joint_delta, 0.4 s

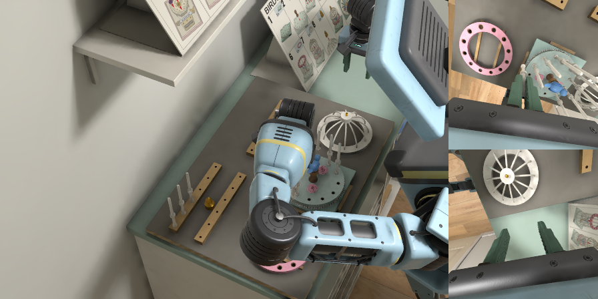R joints 133 58 -88 124 103 -97 -24, 416 -252 978, 0 0 -100, 100 1 0, 52. L joints 142 38 -100 120 107 -85 89, 419 141 970, 0 0 -100, 17 -99 0, 6. Torso joints 366. Base. Camera 41 997 2196, 35 -53 -77, -87 -49 -6

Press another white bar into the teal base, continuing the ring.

L514378530556529541672494
